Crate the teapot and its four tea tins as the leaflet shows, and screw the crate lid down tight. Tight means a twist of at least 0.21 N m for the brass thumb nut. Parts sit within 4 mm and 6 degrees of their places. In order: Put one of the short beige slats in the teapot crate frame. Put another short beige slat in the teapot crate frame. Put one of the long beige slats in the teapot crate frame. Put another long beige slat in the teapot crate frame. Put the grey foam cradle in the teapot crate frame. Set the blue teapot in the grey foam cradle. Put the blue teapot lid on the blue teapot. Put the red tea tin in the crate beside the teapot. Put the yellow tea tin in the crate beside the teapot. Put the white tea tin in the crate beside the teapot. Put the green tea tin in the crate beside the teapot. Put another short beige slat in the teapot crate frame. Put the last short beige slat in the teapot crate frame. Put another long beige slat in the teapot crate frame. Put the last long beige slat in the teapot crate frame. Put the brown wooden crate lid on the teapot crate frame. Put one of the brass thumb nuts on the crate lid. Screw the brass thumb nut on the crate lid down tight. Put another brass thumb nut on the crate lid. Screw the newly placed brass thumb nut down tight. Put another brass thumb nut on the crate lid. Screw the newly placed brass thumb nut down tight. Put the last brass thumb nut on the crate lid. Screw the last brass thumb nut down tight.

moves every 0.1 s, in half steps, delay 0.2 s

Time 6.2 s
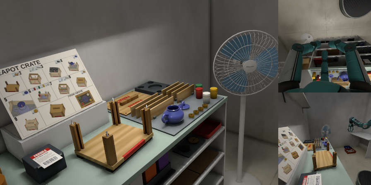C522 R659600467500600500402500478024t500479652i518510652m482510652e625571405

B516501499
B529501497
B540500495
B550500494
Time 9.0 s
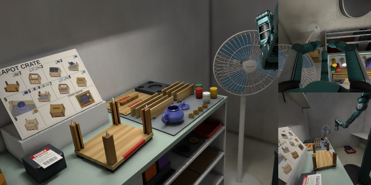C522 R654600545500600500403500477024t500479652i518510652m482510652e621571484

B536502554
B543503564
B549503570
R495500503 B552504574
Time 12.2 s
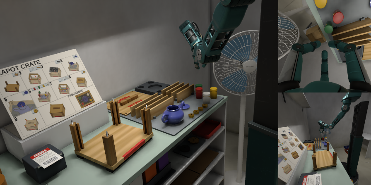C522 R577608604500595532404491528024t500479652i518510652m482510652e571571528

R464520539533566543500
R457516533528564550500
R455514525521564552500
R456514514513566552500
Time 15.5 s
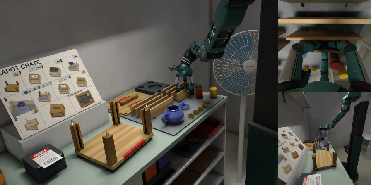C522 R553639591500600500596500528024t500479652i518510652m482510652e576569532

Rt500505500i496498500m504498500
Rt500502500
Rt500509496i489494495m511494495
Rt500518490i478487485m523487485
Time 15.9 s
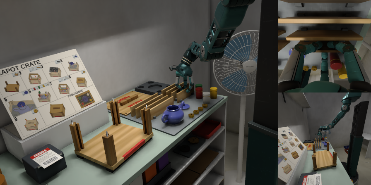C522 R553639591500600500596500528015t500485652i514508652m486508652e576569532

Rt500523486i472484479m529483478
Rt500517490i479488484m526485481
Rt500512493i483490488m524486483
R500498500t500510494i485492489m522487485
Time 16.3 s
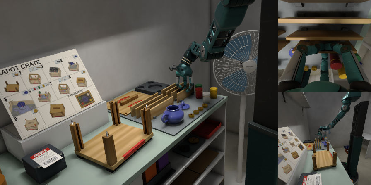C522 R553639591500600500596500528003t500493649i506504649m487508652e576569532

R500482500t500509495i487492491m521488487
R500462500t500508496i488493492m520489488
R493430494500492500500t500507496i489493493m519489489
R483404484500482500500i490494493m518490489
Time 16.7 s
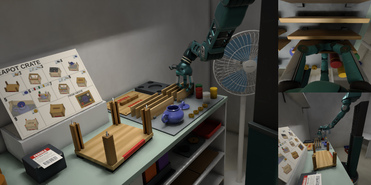C522 R553635591500600500596500529004t500493649i507504649m487508652e576570531

R450406486512470503500t500506497i491495494m517490490
R412428498526456510500t500505497i492495495m516491491
R384448504538444513500t500504497i493496495m515491491
R374460502544438512500t500504498i493496496m514492492
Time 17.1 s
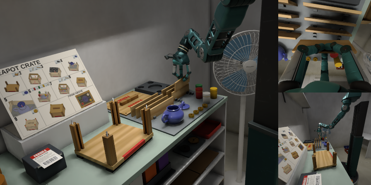C522 R540616590494599513585499552004t500492649i507504649m486508652e572571529

R378468494547434509500
R389470493550432507500t500506497i492495495m516491491
R405472494551432502500t500505497
R422474498552436496500i493496495m515491491
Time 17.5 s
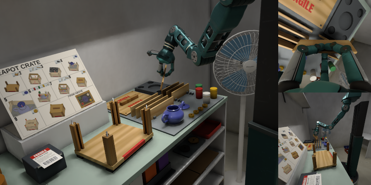C522 R515608590476589539552478582004t500492649i507504649m486508652e563573524

R438476502552436487500t500504498i493496496m514492492
R452478505554438482500
R465480508553438475500
R476482507550440469500
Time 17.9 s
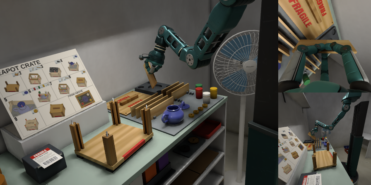C522 R503604591463575555514447583004t500492649i507504649m486508652e556574520

R487482505547440464500
R495486505544440459500i494496496
R501488502539442454500t500504498
R507490497535444448500
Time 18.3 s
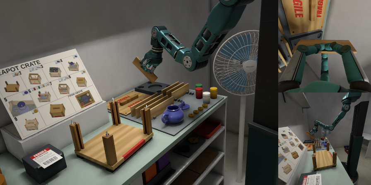C522 R500600593455565561466424556004t500492649i507504649m486508652e553574517

R512490491529444445500m513492492
R516490485526444440500
R519490480520446439500
R520490474514446438500
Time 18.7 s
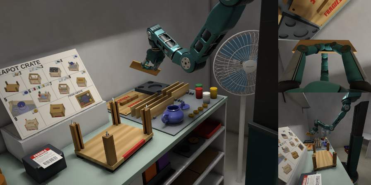C522 R502598591456570557422439515004t500492649i507504649m486508652e550575514

R515488460509446436500i493496496m514492492
R508486448505444435500
R493484433499440440500
R478484419494436445500
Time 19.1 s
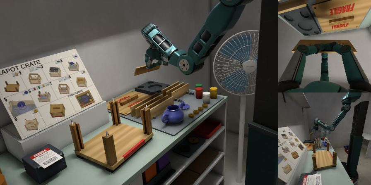C522 R506596583470583547405480476004t500492649i507504649m486508652e546575510

R463486403490432455500
R449488392486428462500
R440490386484426470500
R439492383483426476500
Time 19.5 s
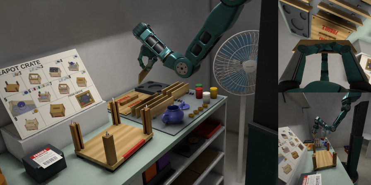C522 R499593563482594530426507433004t500492649i507504649m486508652e541576502

R441494382484426482500
R444496378485424484500
R451496376485422486500
R455496375484422488500
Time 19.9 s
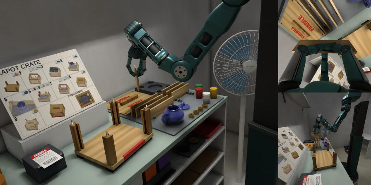C522 R486592537486598511473506404004t500492649i507504649m486508652e537577493

R463506378486422489500
R472520383490424491500
R482536418493446494500
R492548463496476499500
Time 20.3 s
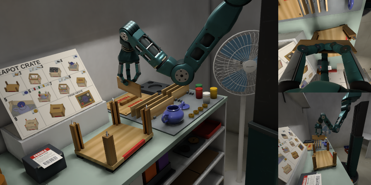C522 R478593511493600496529498404004t500492649i507504649m486508652e536578485

R499540494
hold
R499502504
hold
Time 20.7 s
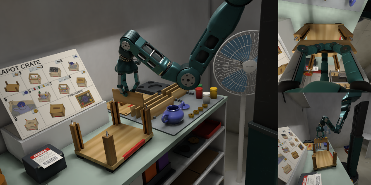C522 R477600506495600494539496408004t500492649i507504649m486508652e540580483

R500500500
R500502502503500503500
R501502506508498508500
R501504506506498510500
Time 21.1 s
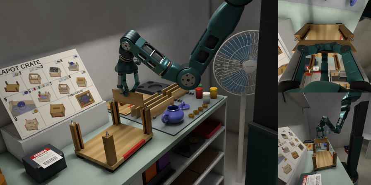C522 R477601507494600494539497408004t500492649i507504649m486508652e540581483

R501506502503498505500
R500508500502500500500
R499508498500504500500
R500508498498504500500
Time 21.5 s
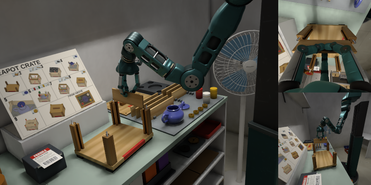C522 R477602508490599498540502408004t500492649i507504649m486508652e543582482

R502508499499500498500
R504506499497498495500
R504502501497500495500
R500502500497500495500
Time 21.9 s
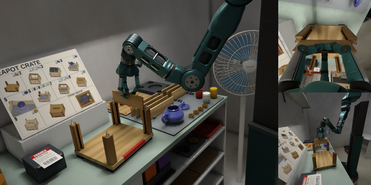C522 R477603507492600496539500408004t500492649i507504649m486508652e543582482

R498504500497496497500
R498504500497498497500
R500502502499502498500
R500502502
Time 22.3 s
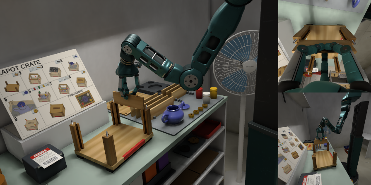C522 R477604507495600494540496408004t500492649i507504649m486508652e542582482

R500504502
R498504501
hold
hold
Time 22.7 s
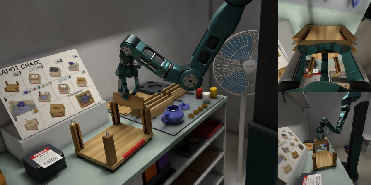C522 R477605507495600494539496408004t500492649i507504649m486508652e542582483

hold
R502520500
R502544499
R502566499
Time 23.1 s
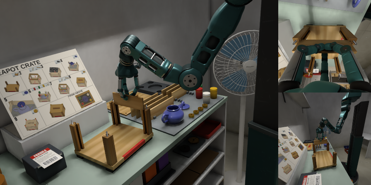C522 R477606508495600494539496408004t500492649i507504649m486508652e542582482

R500576500
R500580500
R502578500500498502500
R502568500
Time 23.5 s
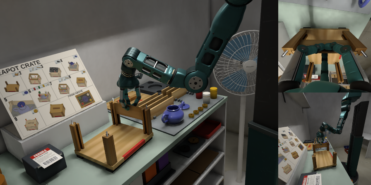C522 R477622507495600494539496408004t500492649i507504649m486508652e548584481

R502552500
R500528498
hold
R500500500
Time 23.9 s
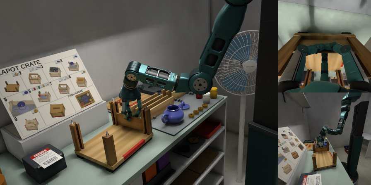C522 R477633507495600493540496408004t500492649i507504649m486508652e551586481

hold
Ri494496496
Rt500500499i498499498m510494494
Rt500493501i505503501m502499498
Rt500488503i510506503m496502500
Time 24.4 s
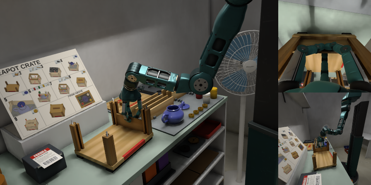C522 R477633507494600494540496408005t500492649i507504649m486508652e551586481

Rt500488503i511507504m496503500
Rt500492502i510506503m495503501
R500496500t500497501i504502502m498501501
R500480500i501500500
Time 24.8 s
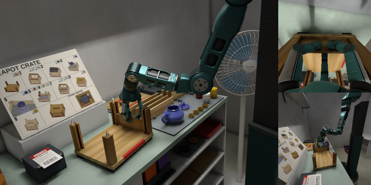C522 R477633507494600494540496408024t500479652i518510652m482510652e551586481

R501460506t500501500
R507450532500506498500
R514454565500512498500
R523474596500516498500
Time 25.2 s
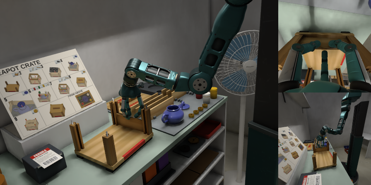C522 R478625512495600494537496407025t500479653i518511652m482511653e550585482

R533494614501520496500
R544504619501522496500
R549504618503522497500
R556506614503520497500
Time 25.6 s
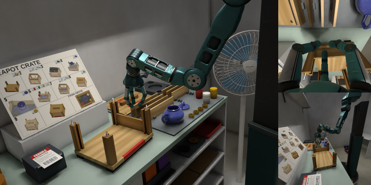C522 R484623532496600495526496403025t500479653i518511652m482511653e548583490

R561506609503520497500
R568504606502520499500
R573504603502520499500
R580504599503520497500
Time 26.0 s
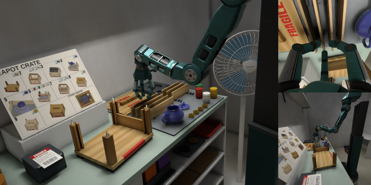C522 R497624556497600496511496401025t500479653i518511652m482511653e550582500

R583504593503520497500
R588506588503520497500
R593506585502518499500
R598504580502518499500
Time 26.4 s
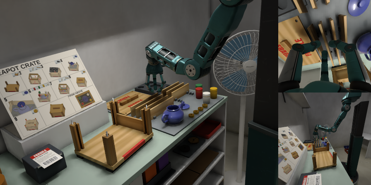C522 R515625576498600497496497400025t500479653i518511652m482511653e555580508

R602504575503520497500
R603504569503520497500
R599508558503516497500
R571518539502512499500
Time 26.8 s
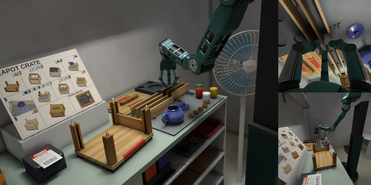C522 R536626592499600498482498402025t500479653i518511652m482511653e561578516

R539524519
R515518508
hold
hold
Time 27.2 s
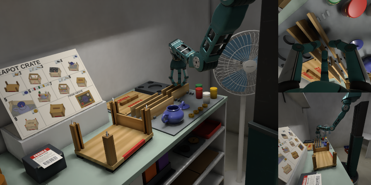C522 R547630598500600499477499403025t500479653i518511652m482511653e565577519

hold
R500516498502502500500
R500534498
R500540498
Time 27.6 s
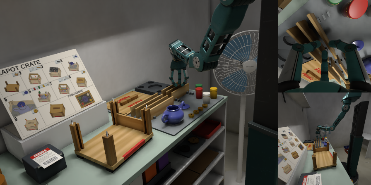C522 R547631598500600500477500403025t500479653i518511652m482511653e565577519

R498534501
R498522501
hold
hold
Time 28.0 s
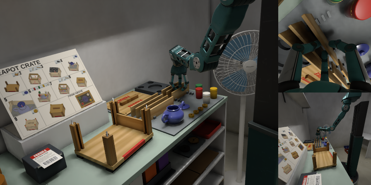C522 R546639598500600500476500403025t500479653i518511652m482511653e565577519

hold
Rt500503500i498499500m503498500
Rt500505500i496498500m505497500
Rt500505500m505497500
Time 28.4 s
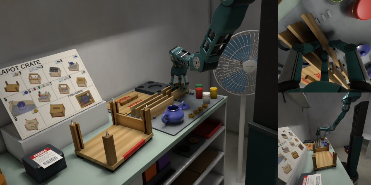C522 R546639597500600500476500403023t500481653i517510652m483510653e565577518

Rt500505500i496498500m505497499
Rt500501500i499500500m502499499
Rt500507497i492495496m509495495
Rt500512494i484491491m516491491
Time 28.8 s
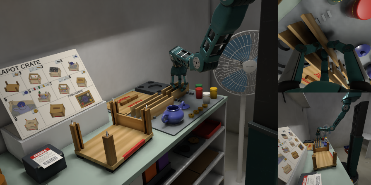C522 R546639598500600500476500403014t500486653i514508653m488507652e565577518

Rt500515492i481489488m518489488
Rt500511494m515491490
Rt500508496i483490490m512493492
R500496500t500506496i484491490m511494493
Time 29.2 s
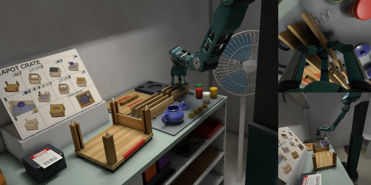C522 R546639597500600500476500403004t500492650i513508652m494504649e565577518

R500478500t500506497i485491492m510494494
R498454500t500505497i486492492m509495494
R484426496502496499500
R465408492502490499500t500505497m508495495
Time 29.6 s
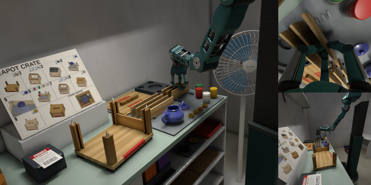C522 R546634597500600500476500403004t500492650i514508652m493504649e565577518

R432416484500482498500t500504498i487492493
R403436475499474498500
R384454467499468498500
R380464460500468500500
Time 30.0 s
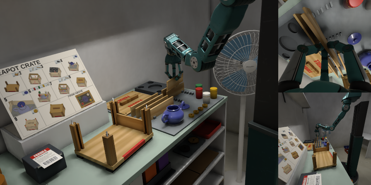C522 R533617594501600501488501401005t500492650i514508652m493504649e559576519

R382468452500466500500i487493493m507496496
R385468447500466500500t500504498
R389468439500468498500
R392470434500468498500
